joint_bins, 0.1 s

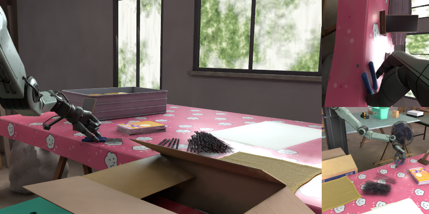R joints -44 42 44 -51 -54 8, 731 398 16, 45 -56 -69, 78 62 0, 30, tips 18 22 149, 19 88 150, 8 52 90, -13 48 80. Torso joints 574. Camera -198 -806 363, 74 66 -14, 67 -74 2

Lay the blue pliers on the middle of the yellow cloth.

128 128 128 128 128 128 30 128 134 126 128 122 126 128 127 126 128 128 126 128
